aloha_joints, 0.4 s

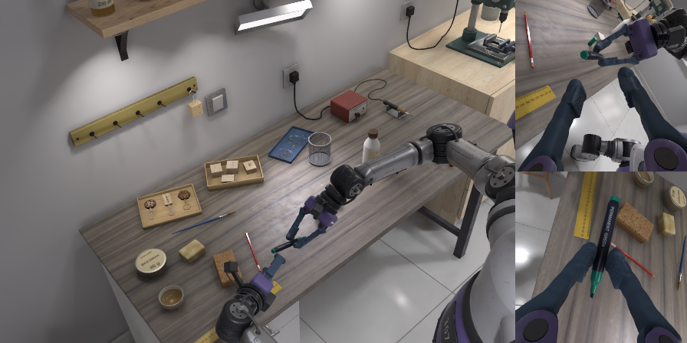R joints 44 64 -54 113 -112 42 -11, 539 -239 122, 58 50 -65, 75 -63 19, 13. L joints 54 -2 -35 54 -83 75 -12, 570 -107 164, -17 -94 -28, -51 -16 84, 42. Torso joints 143. Camera 355 641 1162, 22 -72 -66, -97 -23 -7
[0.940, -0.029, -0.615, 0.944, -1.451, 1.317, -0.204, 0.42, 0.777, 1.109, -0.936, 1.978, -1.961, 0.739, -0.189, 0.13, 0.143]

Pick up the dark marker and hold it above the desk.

[0.982, -0.073, -0.618, 0.817, -1.435, 1.338, -0.226, 0.42, 0.838, 1.054, -0.941, 1.849, -1.618, 0.772, -0.730, 0.09, 0.143]
